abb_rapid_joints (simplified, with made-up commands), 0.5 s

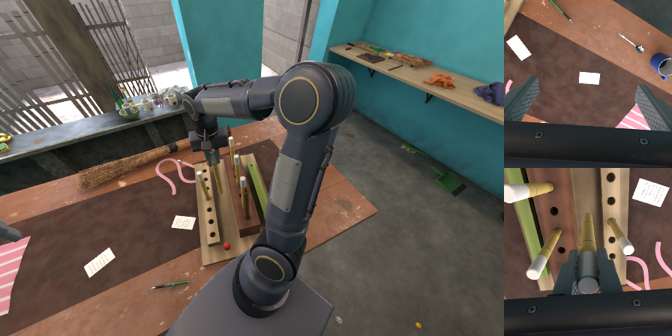R joints -10 10 -16 101 -18 69 36, 408 -298 353, 0 1 -100, 56 83 0, 19. L joints -20 10 3 78 -19 99 21, 407 185 517, 0 0 -100, 0 100 0, 110. Torso joints 580. Base. Head -49 50. Camera 23 -58 830, 42 -48 -77, -75 -66 0
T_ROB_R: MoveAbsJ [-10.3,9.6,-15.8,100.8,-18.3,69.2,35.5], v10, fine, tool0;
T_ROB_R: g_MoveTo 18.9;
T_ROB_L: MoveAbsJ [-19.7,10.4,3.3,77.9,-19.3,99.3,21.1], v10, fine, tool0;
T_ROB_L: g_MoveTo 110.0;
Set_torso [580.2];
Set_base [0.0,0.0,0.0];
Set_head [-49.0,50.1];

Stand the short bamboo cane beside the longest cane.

T_ROB_R: MoveAbsJ [-2.2,20.6,-17.9,82.9,-13.7,72.5,23.5], v200, fine, tool0;
T_ROB_R: g_MoveTo 0.3;
T_ROB_L: MoveAbsJ [-19.7,10.2,3.3,78.1,-19.2,99.3,21.1], v10, fine, tool0;
Set_base [0.1,0.1,0.0];
